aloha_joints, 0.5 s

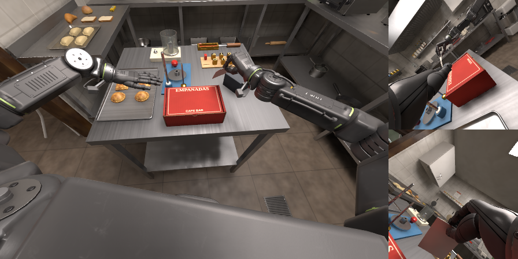R joints 73 44 -81 103 -8 -22 85, 630 -36 184, 62 47 -63, 50 39 78, 0, tips 12 32 103, 19 40 105, 5 41 105, -9 36 47, -18 35 43. L joints 59 76 -60 100 127 -56 -59, 488 282 120, 11 -27 -96, -37 88 -29, 25, tips 46 -87 62, 22 -121 81, 3 -129 86, -15 -122 82, -33 -103 71. Torso joints 716. Base. Head 9 58. Camera 122 12 491, 53 9 -85, 16 -99 0
[1.038, 1.332, -1.049, 1.751, 2.218, -0.982, -1.023, 0.31, 0.046, -0.087, 0.062, 0.022, -0.121, 0.081, 0.003, -0.129, 0.086, -0.015, -0.122, 0.082, -0.033, -0.103, 0.071, 1.276, 0.760, -1.421, 1.802, -0.139, -0.376, 1.488, 0.00, 0.012, 0.032, 0.103, 0.019, 0.040, 0.105, 0.005, 0.041, 0.105, -0.009, 0.036, 0.047, -0.018, 0.035, 0.043, 0.716, 0.000, 0.000, 0.000, 0.162, 1.007]

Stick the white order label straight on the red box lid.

[1.037, 1.332, -1.049, 1.750, 2.218, -0.981, -1.024, 0.31, 0.046, -0.087, 0.062, 0.022, -0.121, 0.081, 0.004, -0.128, 0.086, -0.015, -0.121, 0.082, -0.033, -0.103, 0.071, 1.148, 0.451, -1.441, 2.080, -0.324, -1.173, 1.435, 0.00, 0.014, 0.041, 0.100, 0.018, 0.036, 0.103, 0.004, 0.038, 0.103, -0.009, 0.037, 0.046, -0.018, 0.035, 0.043, 0.716, 0.000, 0.000, 0.000, 0.163, 1.007]
